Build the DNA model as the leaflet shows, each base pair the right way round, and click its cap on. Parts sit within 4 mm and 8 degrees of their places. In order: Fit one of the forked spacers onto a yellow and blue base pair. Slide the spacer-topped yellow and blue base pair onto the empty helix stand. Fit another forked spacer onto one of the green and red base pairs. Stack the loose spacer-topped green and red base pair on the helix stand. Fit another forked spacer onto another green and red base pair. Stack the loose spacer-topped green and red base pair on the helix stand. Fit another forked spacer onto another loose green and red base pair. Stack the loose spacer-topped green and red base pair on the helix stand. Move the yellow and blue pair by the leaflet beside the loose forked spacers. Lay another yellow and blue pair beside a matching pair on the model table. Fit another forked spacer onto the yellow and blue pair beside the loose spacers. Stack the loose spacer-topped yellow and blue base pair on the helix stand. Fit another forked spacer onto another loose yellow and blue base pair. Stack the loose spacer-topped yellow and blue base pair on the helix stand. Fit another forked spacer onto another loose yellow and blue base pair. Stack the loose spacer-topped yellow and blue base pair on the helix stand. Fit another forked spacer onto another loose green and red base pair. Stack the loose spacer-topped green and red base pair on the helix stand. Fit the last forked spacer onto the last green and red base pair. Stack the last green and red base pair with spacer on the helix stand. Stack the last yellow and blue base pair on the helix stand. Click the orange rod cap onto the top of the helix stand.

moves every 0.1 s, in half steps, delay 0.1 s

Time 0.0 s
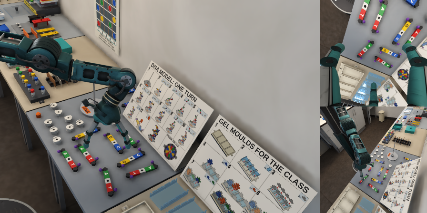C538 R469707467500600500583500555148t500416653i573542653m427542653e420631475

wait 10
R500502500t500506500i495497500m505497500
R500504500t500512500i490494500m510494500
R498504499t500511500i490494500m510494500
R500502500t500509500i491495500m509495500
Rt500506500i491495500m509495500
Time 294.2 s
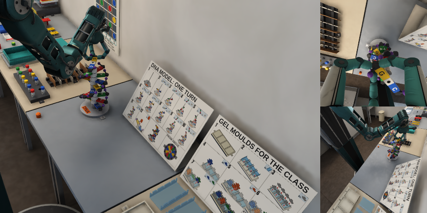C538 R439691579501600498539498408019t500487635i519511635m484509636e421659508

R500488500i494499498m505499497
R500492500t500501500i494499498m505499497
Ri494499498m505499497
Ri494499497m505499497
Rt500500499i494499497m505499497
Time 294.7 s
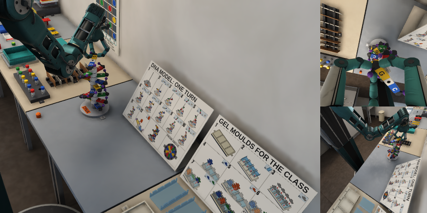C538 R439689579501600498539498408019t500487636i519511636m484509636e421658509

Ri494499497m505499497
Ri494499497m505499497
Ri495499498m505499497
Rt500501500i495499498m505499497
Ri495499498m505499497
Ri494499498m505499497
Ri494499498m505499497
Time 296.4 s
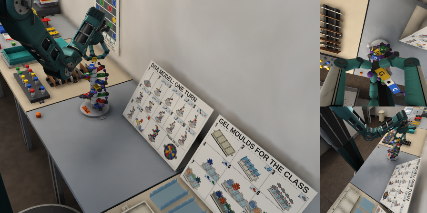C538 R439692579501600501539501408019t500487636i519511636m484509636e420659507

Ri494499497m505499497
Ri494499497m505499497
Ri494499498m505499497
R500506500i494499498m505499497
R500512500i494499498m506499497
R500514500501500502500i494499497m505499497
R500512500503500500500i494499497m505499497
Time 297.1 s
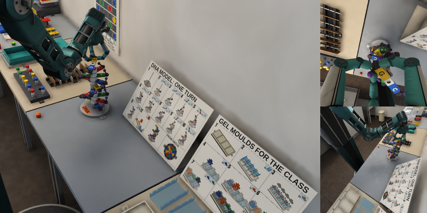C538 R439693579501600501539501408019t500487636i519511636m484509636e420660506

R500510500i494499497m505499497
R500508500503500500500i496499498m504499498
R500504500503500500500i498500499m501500499
Rt500499500i501500500m499500500
Rt500498500i501501500m499501500
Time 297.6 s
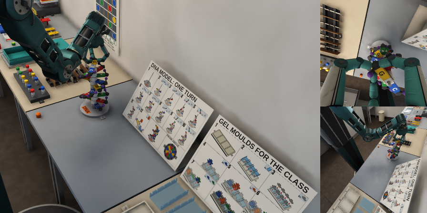C538 R439695579500600503539503408019t500487636i519511636m484509636e420661504

Rt500497500i502501500m498501500
Rt500497500i502501500m498501500
Rt500493500i505503500m495503500
Rt500486502i509505504m491505500
Ri507504502
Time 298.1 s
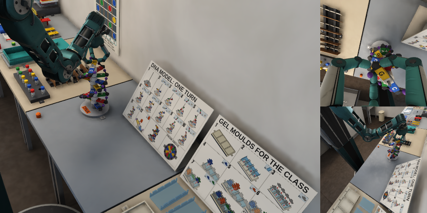C538 R439695579500600503539503408027t500482636i522513636m481511636e420661504

Rt500492501i503502500
Rt500497499i499499498
Rt500499499
hold
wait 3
R500488500t500504500i496498500m504498500
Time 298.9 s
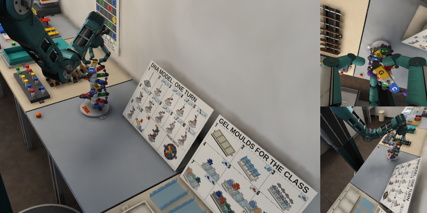C538 R439695579500600503539503408045t500470636i527515636m473515636e420661504

R500476500t500504499i496498498m504498499
R500466503t500502500i499499500m501499500
R499466508t500501500i498499500m501499500
R498474523t500504498i494496497m506497497
R494486534t500500499i499499500m501499500
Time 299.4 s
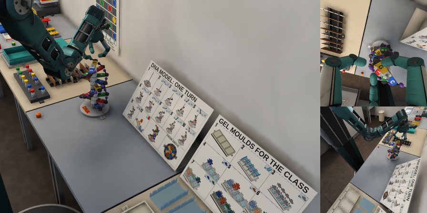C538 R439688580500600504539503408037t500473636i523513636m476514636e420659507

R485494528t500503499i496497498m505497498
R471494509500498500500t500499502i502501502m498501502
R449496482500496500500i502501502
R428502461500496500500t500498501
R414518447498494501500
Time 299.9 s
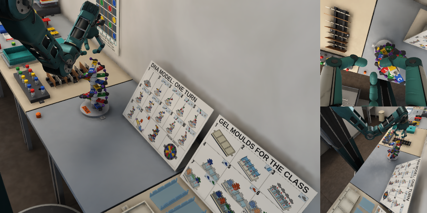C538 R431687582500600503540503409034t500474636i522513636m478513636e419658509

R410536442497494500500
R416554442497494500500
R424568446498492501500
R431580448498492501500
R434584448498494501500
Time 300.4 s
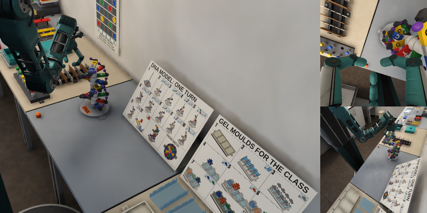C538 R409699568500600502546502411036t500474636i522513637m478513636e408667493

R435586450500494500500
R436586451500492500500
R438588453498492501500
R439590452498494501500
R439590452500494500500
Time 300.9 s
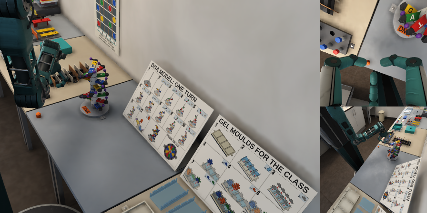C538 R393722555500600501551500414036t500474636i522513637m477513636e403670475

R440588453500494500500
R446580457498494501500
R452570462500494503500
R470552476
R485536489
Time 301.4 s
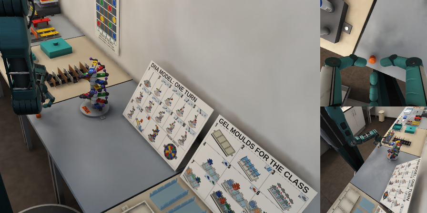C538 R379742544500600500556500417036t500473636i522513637m477513636e403671467

R495516497
hold
R500500500
hold
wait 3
R502510499
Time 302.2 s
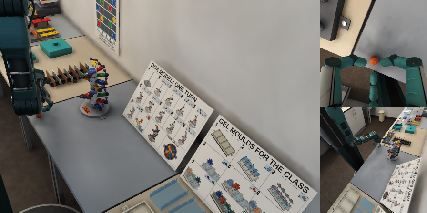C538 R378746543500600500556500417036t500474636i522513637m477513636e403671466

R502522496
R500530497
R500530500
R501524502
R500518500
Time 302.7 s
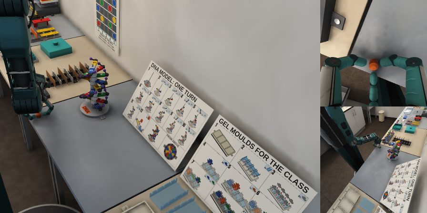C538 R378752543500600500556500417036t500473636i522513637m477513636e403671468

R500510500
hold
hold
Rt500504500i498499500m502499500
Rt500506500i496497500m504498500
hold
